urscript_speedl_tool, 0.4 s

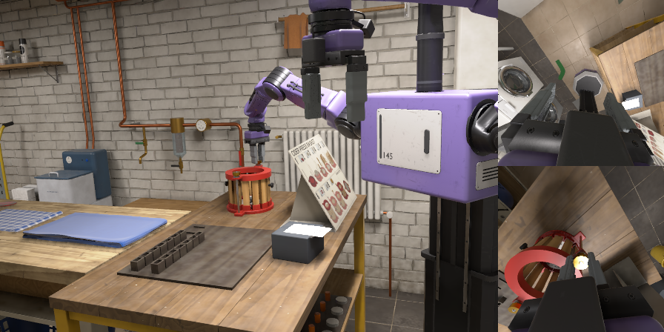R 19 324 1823, 0 100 0, 78 0 62, 27. L 131 58 722, 0 100 0, -49 0 87, 94. Base. Camera 494, -1 19 98, 100 6 0

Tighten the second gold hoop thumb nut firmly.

speedl(in_tool([0.001, -0.001, 0.001, 0.00, 0.00, 1.98]), a=5) # right
rq_move(255) # right
speedl(in_tool([0.000, 0.000, 0.000, 0.00, 0.00, 0.00]), a=5) # left
rq_move(0) # left
set_base([0.000, 0.000, 0.000])
